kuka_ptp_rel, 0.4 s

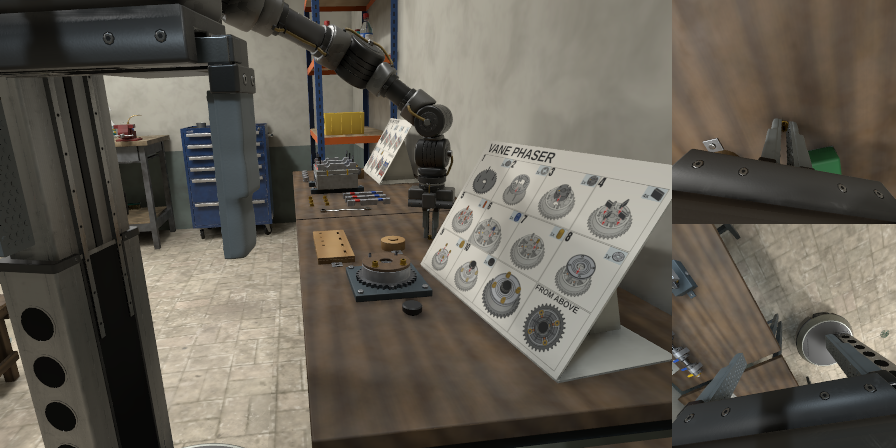R joints 121 73 -133 130 -75 -1 -131, 349 -451 296, 0 0 -100, -100 -9 0, 110. L joints 63 40 -106 55 -52 1 7, 526 456 17, 0 0 -100, 98 -19 0, 9. Torso joints 887. Base. Camera 493 -627 352, -19 94 -27, 98 19 -3

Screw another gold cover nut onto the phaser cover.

R: PTP_REL {A1 0.03, A2 0.07, A3 0.00, A4 0.07, A5 -0.03, A6 -0.03, A7 0.01}
L: PTP_REL {A1 1.94, A2 2.52, A3 1.44, A4 5.75, A5 -2.74, A6 -2.38, A7 3.30}
L: GRIP(6.7)
